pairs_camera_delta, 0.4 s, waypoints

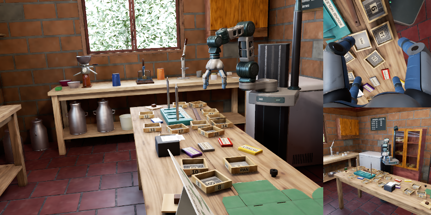R 330 -141 1808, 5 97 22, 50 17 -85, 140, tips 0 -81 159, 78 0 160, 0 78 160, -78 0 160. Base. Camera 567, -5 -97 -22

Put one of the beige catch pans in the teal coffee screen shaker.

position x=-27 y=+58 z=+23 rotation rx=+0.7 ry=+17.0 rz=+4.3 grip=+10 thumb thumb_x=+0 thumb_y=-4 thumb_z=-1 index index_x=+7 index_y=+0 index_z=-2 middle middle_x=+0 middle_y=+7 middle_z=-2 ring ring_x=-7 ring_y=+0 ring_z=-2 | base forward=+0 left=+0 turn_left=+0.0
